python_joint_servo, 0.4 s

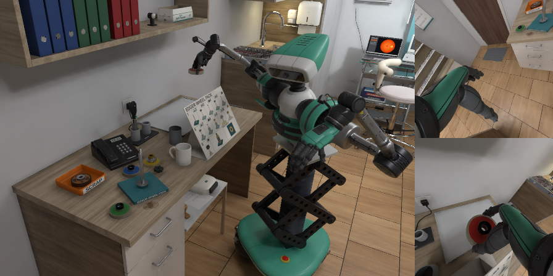R joints 97 106 -51 114 -118 112 -81, 345 -589 374, 34 -6 -94, -17 -98 -1, 83, tips 14 1 125, 23 98 126, 6 99 126, -10 43 56, -22 42 50. L joints -48 75 105 113 95 -98 8, 352 479 374, 0 0 -100, -100 0 0, 96, tips 15 12 123, 21 -106 124, 4 -106 125, -13 -107 122, -28 -104 102. Torso joints 190. Base. Camera 982 1200 914, -33 -82 -46, -93 36 3
right.servo_j([1.702, 1.847, -0.897, 1.992, -2.064, 1.956, -1.412])
right.gripper.move(0.083)
right.move_thumb(0.014, 0.001, 0.125)
right.move_index(0.023, 0.098, 0.126)
right.move_middle(0.006, 0.099, 0.126)
right.move_ring(-0.010, 0.043, 0.056)
right.move_little(-0.022, 0.042, 0.050)
left.servo_j([-0.842, 1.302, 1.838, 1.967, 1.661, -1.708, 0.138])
left.gripper.move(0.096)
left.move_thumb(0.015, 0.012, 0.123)
left.move_index(0.021, -0.106, 0.124)
left.move_middle(0.004, -0.106, 0.125)
left.move_ring(-0.013, -0.107, 0.122)
left.move_little(-0.028, -0.104, 0.102)
torso.move(0.190)
base.move(0.000, 0.000, 0.000)

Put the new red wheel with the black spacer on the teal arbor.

right.servo_j([1.701, 1.843, -0.894, 1.990, -2.066, 1.961, -1.414])
right.gripper.move(0.068)
right.move_thumb(0.016, 0.034, 0.123)
right.move_index(0.023, 0.080, 0.129)
right.move_middle(0.006, 0.082, 0.125)
right.move_ring(-0.010, 0.044, 0.056)
right.move_little(-0.021, 0.042, 0.050)
left.servo_j([-0.843, 1.302, 1.837, 1.966, 1.661, -1.707, 0.137])
base.move(0.084, 0.086, -0.110)
